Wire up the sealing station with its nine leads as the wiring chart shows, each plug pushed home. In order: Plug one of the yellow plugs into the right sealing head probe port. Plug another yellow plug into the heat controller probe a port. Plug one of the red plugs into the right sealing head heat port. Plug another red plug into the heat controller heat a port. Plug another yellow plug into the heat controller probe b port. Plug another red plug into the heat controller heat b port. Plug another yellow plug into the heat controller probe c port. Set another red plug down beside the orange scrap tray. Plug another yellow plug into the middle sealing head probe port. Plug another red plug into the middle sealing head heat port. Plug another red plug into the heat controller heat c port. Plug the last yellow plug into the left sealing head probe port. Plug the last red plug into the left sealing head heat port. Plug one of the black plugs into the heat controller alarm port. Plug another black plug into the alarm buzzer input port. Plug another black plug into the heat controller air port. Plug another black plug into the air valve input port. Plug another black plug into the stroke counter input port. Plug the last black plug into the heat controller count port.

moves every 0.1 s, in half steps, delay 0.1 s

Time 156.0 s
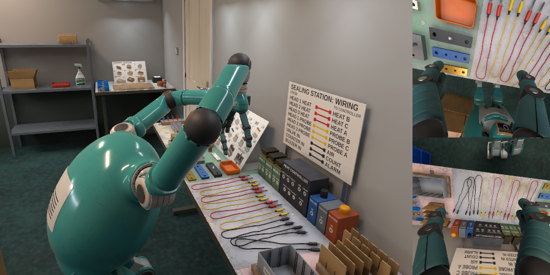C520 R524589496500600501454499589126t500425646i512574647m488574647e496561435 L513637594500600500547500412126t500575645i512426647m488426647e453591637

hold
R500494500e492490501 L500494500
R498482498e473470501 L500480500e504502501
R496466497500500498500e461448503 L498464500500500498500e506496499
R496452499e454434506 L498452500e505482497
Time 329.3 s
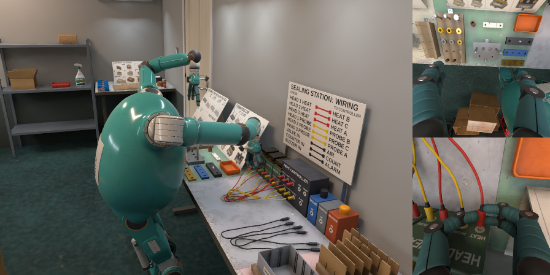C520 R560675613506598480457521588006t500488629i512511631m488511631e533608554 L483600672500600500531500405126t500575645i512426647m488426647e416562698

R526498508
R525498506
R519496505
R519496505
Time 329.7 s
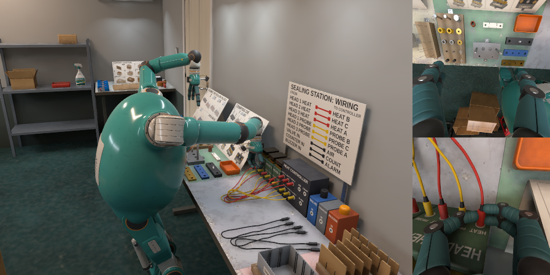C520 R562675614506598479457521588006t500488629i512511631m488511631e531607557 L483600673500600500531500405126t500575645i512426647m488426647e416562698

hold
R519496505
hold
hold
R511498502500502500500
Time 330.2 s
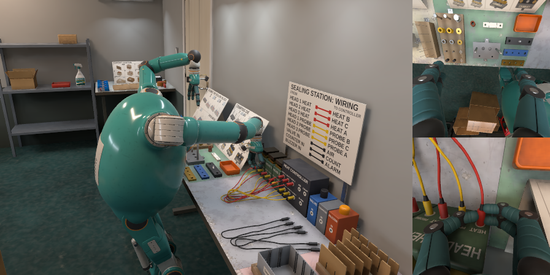C520 R562675614506598479457521588006t500488629i512511631m488511631e531607558 L483600672500600500531500405126t500575645i512426647m488426647e416562698

R504500499i500484490
Rt500512492i500490493m500490493
R504500501t500501498i500500497m500500498
R504500501t500494500i500507499m500507499
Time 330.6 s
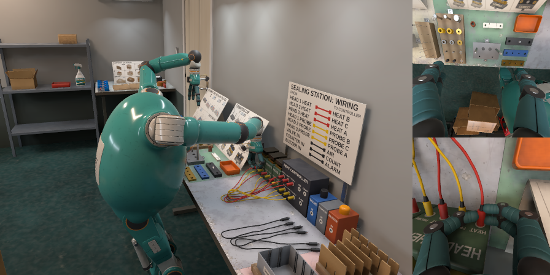C520 R562675614506598479458521588006t500488629i512511631m488511631e531607557 L483600673500600500531500405126t500575645i512426647m488426647e416562698

Rt500492502i500508500m500507500
Rt500493502i500508501m500507501
Rt500496501m500503500
Ri500504500m500501500
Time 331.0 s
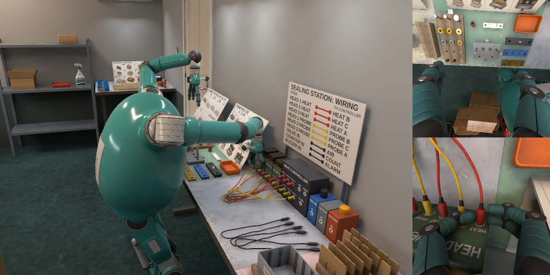C520 R563675615506598479458521588020t500481629i512519631m488518631e531607557 L483601673500600500531500405126t500575645i512426647m488426647e416562698

R500500498i500501500m500499500
R498492498t500499501
R498480498i500499500
R496460499t500501500i500498500
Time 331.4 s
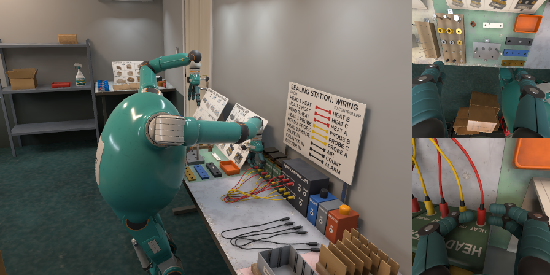C520 R562674614506598479458521588022t500480630i512520631m488518631e532607557 L483601673500600500531500405126t500575645i512426647m488426647e416562698

R491440497500502502500i500498500
R491422494500506502500i500498500e521458480
R491416483500508500500t500501500
R493438452500508500500
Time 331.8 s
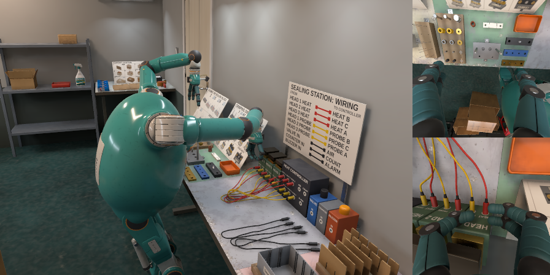C520 R561660613505598480460521589020t500481630i512518631m488518631e535601553 L483601673500600500531500405126t500575645i512426647m488426647e416562698

R496470421500508500500e546486408
R507492403500510500500e544488396
R515500402500510502500e532492399
R521502401500508502500
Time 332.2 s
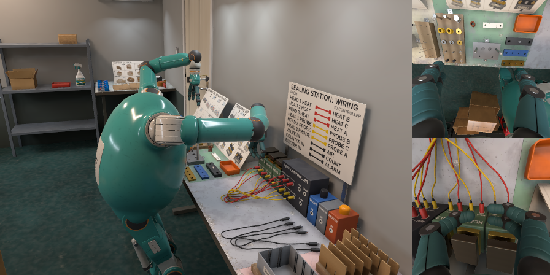C520 R561654597505598480466520592019t500481630i512518631m488518631e544596536 L483601673500600500531500405126t500575645i512426647m488426647e416562698

R523502402500508500500
R525502402500508500500
R525502402500508502500
R523500402500510502500
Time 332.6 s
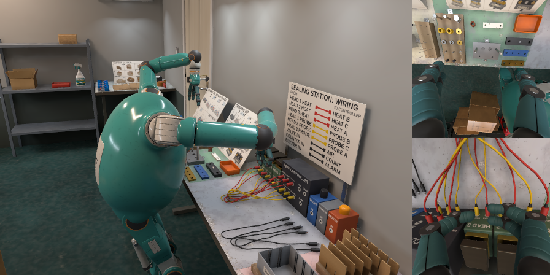C520 R567654576504598481472519594019t500481630i512518631m488518631e548596515 L483601673500600500531500405126t500575645i512426647m488426647e416562698

R523500404500510500500
R525500404500508500500
R525502404500508500500e485486419
R523500404500508500500
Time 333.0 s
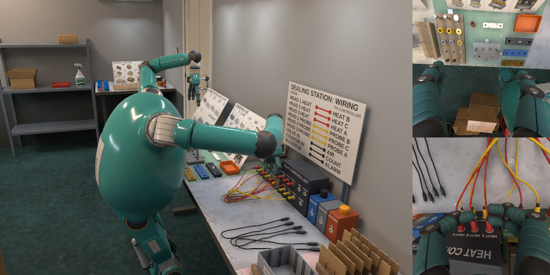C520 R572654555502598481478519596019t500481630i512518631m488518631e547596496 L483601673500600500531500405126t500575645i512426647m488426647e416562698

R523500402500508500500
R523500404500508500500
R523500402500510500500
R523500404502510498500
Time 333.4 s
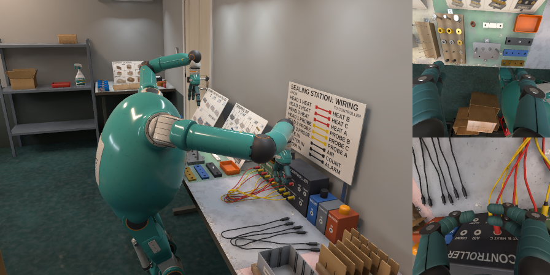C520 R578654534501598482484518597019t500481630i512518631m488518631e542593480 L483601673500600500531500405126t500575645i512426647m488426647e416562698

R525500402502508498500
R525498404500508500500
R525498404500508500500
R523500404500508498500
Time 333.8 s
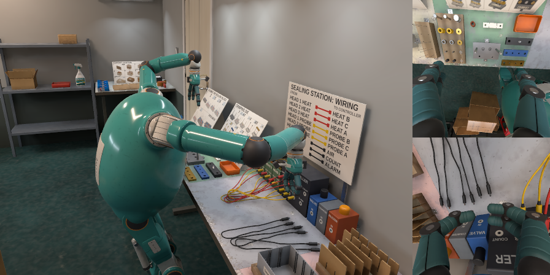C520 R584654514500598483490517598019t500481630i512518631m488518631e535591467 L483600673500600500531500405126t500575645i512426647m488426647e416562698

R523500404500508498500
R525500404502508500500
R523502404502510500500
R521518415500508498500
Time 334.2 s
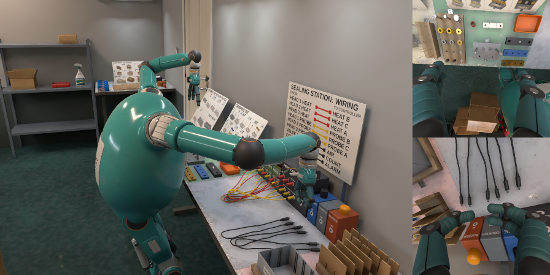C520 R589654493500599484496516599019t500481630i512518631m488518631e529589458 L483600673500600500531500405126t500575645i512426647m488426647e416562698

R519536427500508498500
R511552457500508498500
R503558483500506498500
R500548498
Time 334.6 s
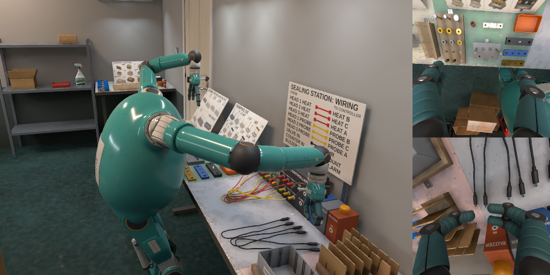C520 R592663480500599484503516599019t500481630i512518631m488518631e526591455 L483600673500600500531500405126t500575645i512426647m488426647e416562698

R500530502500502500500
R500512500
R500504500
hold
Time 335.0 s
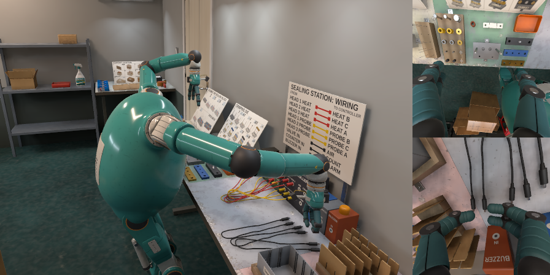C520 R592669480499599484504516599019t500481630i512518631m488518631e527594456 L483600673500600500531500405126t500575645i512426647m488426647e416562698

hold
R504508499
R506518497500498498500
R504536497500496498500
R504550497500496500500
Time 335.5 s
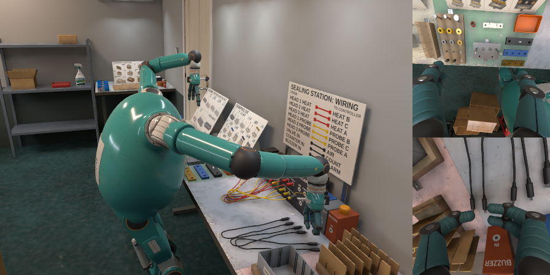C520 R593671480500599484503516599019t500481630i512518631m488518631e527595456 L483601673500600500531500405126t500575645i512426647m488426647e416562698

R502558500500496500500
R502556500500496498500
R500542500
R500528498e503506504
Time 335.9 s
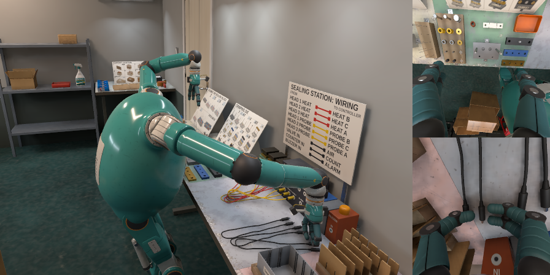C520 R593683480501599484500516599019t500481630i512518631m488518631e528601458 L483601673500600500531500405126t500575645i512426647m488426647e416562698

R500512498
R500508498
hold
hold
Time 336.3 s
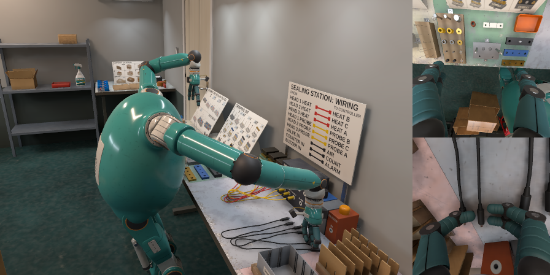C520 R593685480502599484500516599018t500482629i512517630m488517630e528601458 L483601673500600500531500405126t500575645i512426647m488426647e416562698

Rt500504501i500496501m500496501
hold
Ri500496500m500495500
Rt500503500i500495500m500495500
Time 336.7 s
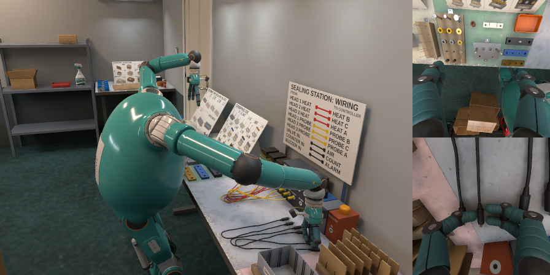C520 R594685480502599484500516599011t500485629i512514630m488514630e528601458 L483601673500600500531500405126t500575645i512426647m488426647e416562698

Rt500503500m500495500
Rt500499500i500496500m500498500
Rt500502498i500499499m500498499
Rt500509494i500494496m500493496
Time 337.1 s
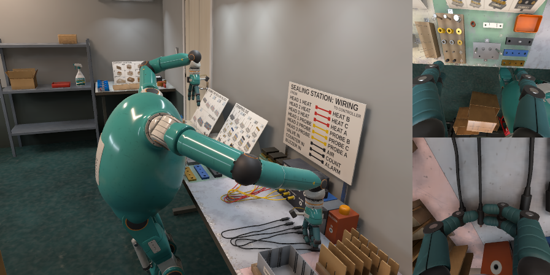C520 R594685480502599484500516599007t500486629i512510630m488511630e528601458 L483601673500600500531500405126t500575645i512426647m488426647e416562698

Rt500515490i500490494m500489494
Rt500516490i500488493m500488493
R498498498t500516490i500486493m500487493
R498488500500500500500
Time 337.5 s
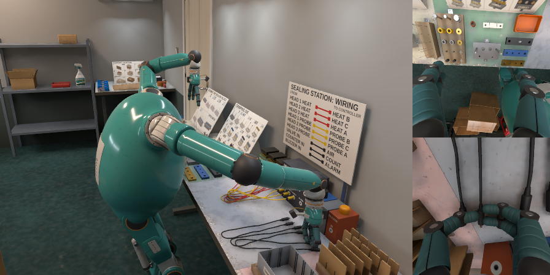C520 R594685480502599484500516599005t500488628i512510629m488510630e528601458 L483600673500600500531500405126t500575645i512426647m488426647e416562698

R500470502i500486492m500486492
R500452502502498498500
R500438502504496499500
R500422500506492501500
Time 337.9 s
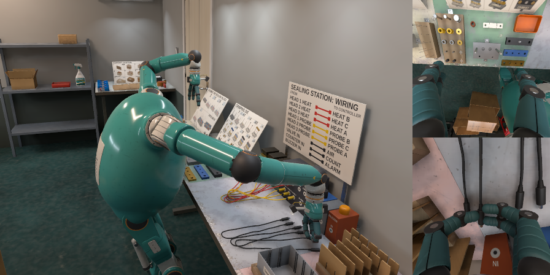C520 R593678480503599484499516599004t500489629i512510630m488510630e527598457 L483600673500600500531500405126t500575645i512426647m488426647e416562698

R498414502508490501500
R497410507510490500500
R494426525510490500500
R490454557510490500500
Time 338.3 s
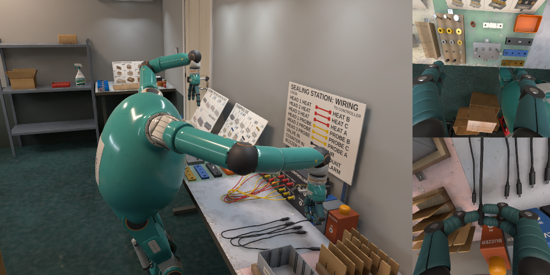C520 R593659481504600491493509599004t500489629i512510630m488510630e524590453 L483600673500600500531500405126t500575645i512426647m488426647e416562698

R486480580510490500500
R483494588509490503500e515500516
R481498589509490503500
R482498591511490502500
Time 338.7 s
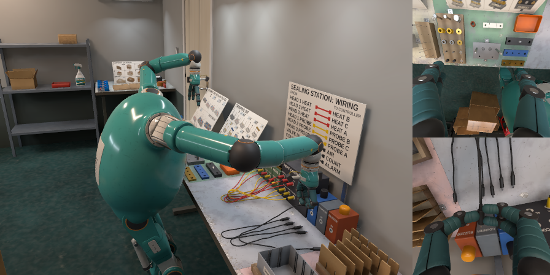C520 R590655498504600498485503599004t500489629i512510630m488510630e526589454 L483601673500600500531500405126t500575645i512426647m488426647e416562698

R482498591510490500500
R482500591510488500500
R485512584511488502500
R489530575511490502500
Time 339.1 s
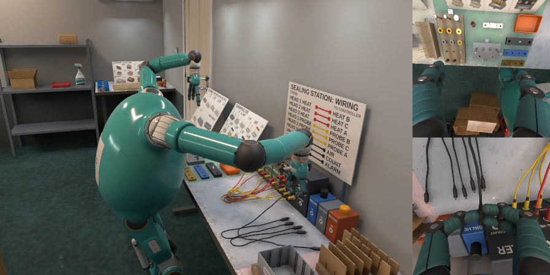C520 R585654518503600506477495597004t500489629i512510630m488510630e530591459 L483600673500600500531500405126t500575645i512426647m488426647e416562698

R493552552511490502500i500486491
R498574523509490503500
R505578505508492501500
R512568500506494501500
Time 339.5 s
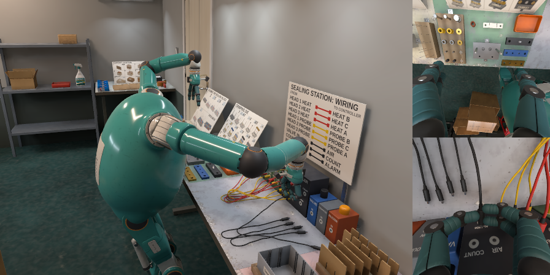C520 R584667527500599512470488595004t500489629i512510630m488510630e533598464 L483600673500600500531500405126t500575645i512426647m488426647e416562698

R516544501504496501500e504516513
R515520505502498500500
R513502506
hold
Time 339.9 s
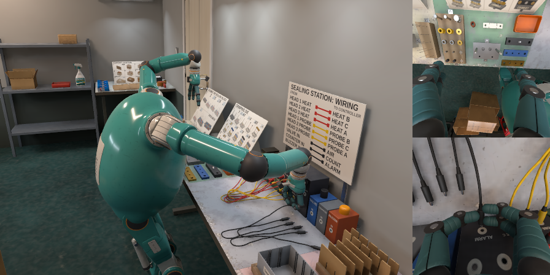C520 R587674528500599515468486593004t500489629i512510630m488510630e534603466 L483600673500600500531500405126t500575645i512426647m488426647e416562698

R502498500
R502498500
Rt500515490i500485490
hold
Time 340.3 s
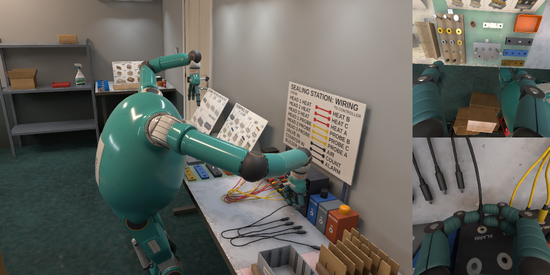C520 R588674528500599515468486594004t500489629i512510630m488510630e534603467 L483600673500600500531500405126t500575645i512426647m488426647e416562698

hold
R502500500500498500500
R504502501500496498500
R507502503502494498500
R509502503
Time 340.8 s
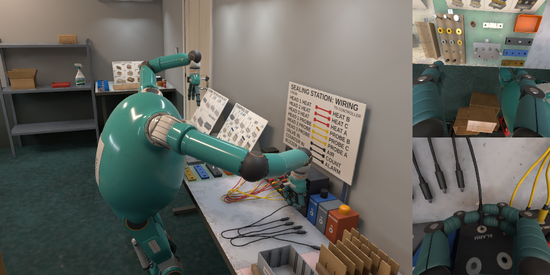C520 R588675528500599515466486593004t500489629i512510630m488510630e535603467 L483600673500600500531500405126t500575645i512426647m488426647e416562698

R511500502500500500500
R511498504
R513498504500500498500
R513498504
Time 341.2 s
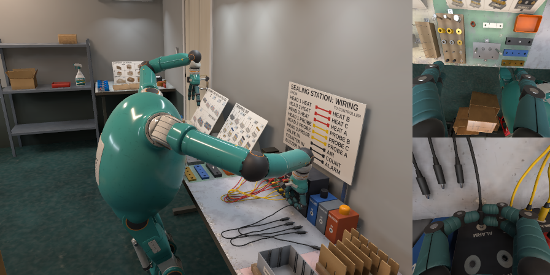C520 R590675529500599515465486593004t500489629i512509630m488510630e535604469 L483600673500600500531500405126t500575645i512426647m488426647e416562698

R515496503501500496500
R517494505
R521494506
R523494506
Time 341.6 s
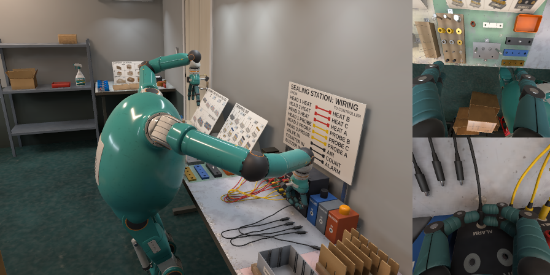C520 R591675529501599515464486592004t500489629i512509630m488510630e536604469 L483600672500600500531500405126t500575645i512426647m488426647e416562698

R521494506
Rt500516489i500487492
hold
hold
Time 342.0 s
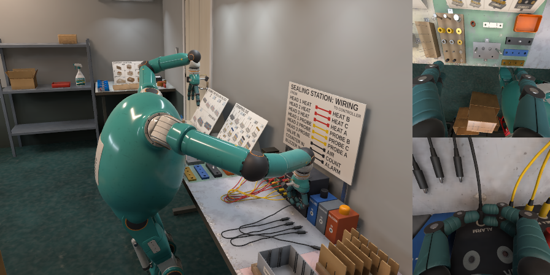C520 R592675530502599516464486592004t500489629i512510630m488510630e536604470 L483600672500600500531500405126t500575645i512426647m488426647e416562698

R509496503
R500500500t500512492i500490494m500489494
R500500500t500504497i500496498m500496498
R500500500t500499500i500501500m500501500
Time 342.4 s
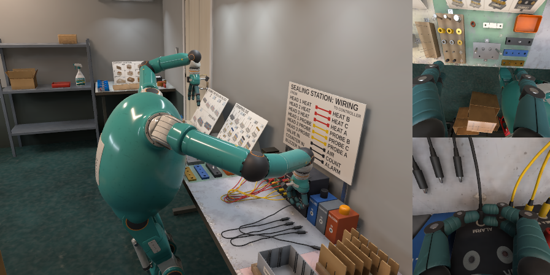C520 R592675530503599516464486592004t500488629i512510630m488510630e536604469 L483600673500600500531500405126t500575645i512426647m488426647e416562698

Rt500498500i500502500m500502500
Rt500497500i500503500m500503500
Rt500496500i500504500m500504500
Rt500494500i500507500m500506500
Rt500496500i500505500m500504500
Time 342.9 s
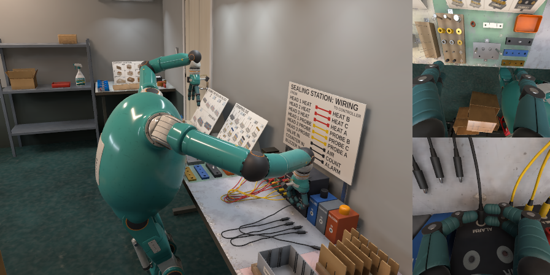C520 R592675530502599516464486592011t500485629i512513630m488513631e536604469 L483601673500600500531500405126t500575645i512426647m488426647e416562698

hold
hold
R500498500
R498490500
R498480498
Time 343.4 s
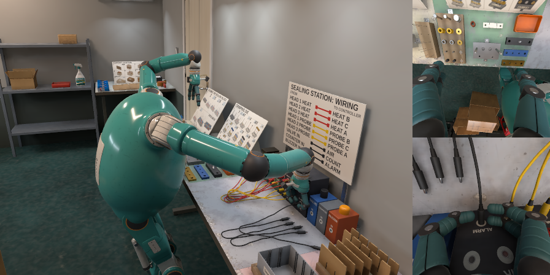C520 R592675530502599516464486592019t500481629i512518631m488517631e536604469 L483601673500600500531500405126t500575645i512426647m488426647e416562698

R493460497
R489440498
R483422497
R472420493
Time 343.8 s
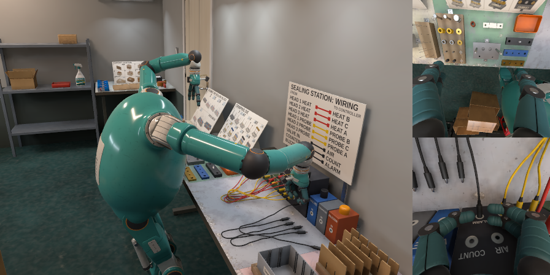C520 R591666529502599516464486592019t500481629i512518631m488517631e535600467 L483600673500600500531500405126t500575645i512426647m488426647e416562698

R444444484
R424472471498502500500
R431494454498510502500
R456498439496522503500e455466451
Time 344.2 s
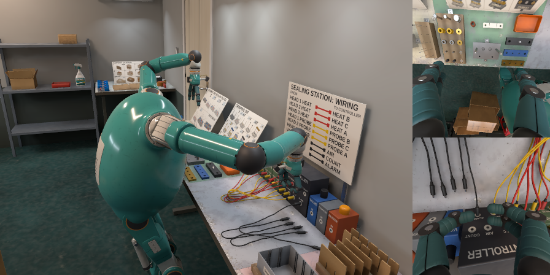C520 R580654525503599515465487593019t500481629i512518631m488517631e529593458 L483601673500600500531500405126t500575645i512426647m488426647e416562698

R489502429494530503500e465470466
R515500424494532503500
R525502422494534503500
R526498420494534501500
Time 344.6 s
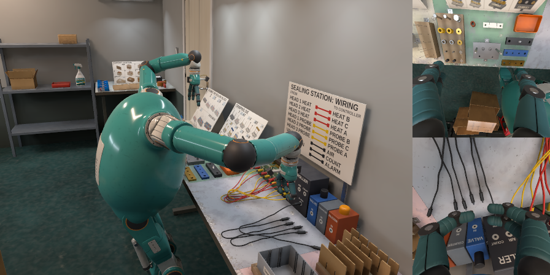C520 R576655511504599511484489598019t500481629i512518631m488517631e521587450 L483601673500600500531500405126t500575645i512426647m488426647e416562698

R524500420494534503500
R524502420494534503500
R527500422494534503500
R527500422494534503500
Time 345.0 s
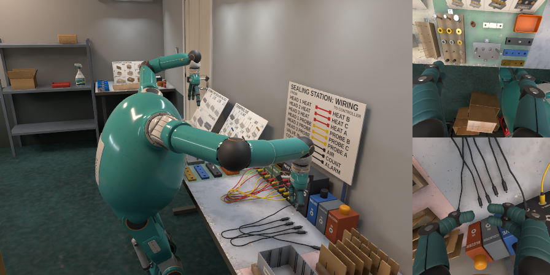C520 R582655494504600506510493599019t500481629i512518631m488517631e518585447 L483600673500600500531500405126t500575645i512426647m488426647e416562698

R529500424494534503500
R532504429495532505500
R543518456495526505500
R548536483496518503500
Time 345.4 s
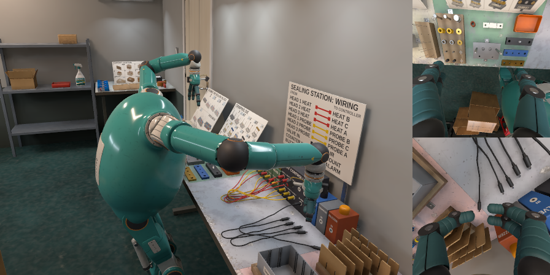C520 R588655477502600502534497594019t500481629i512518631m488517631e518585447 L483600673500600500531500405126t500575645i512426647m488426647e416562698

R534554498498510500500
R513560502e515522514
R500548500
R500528500
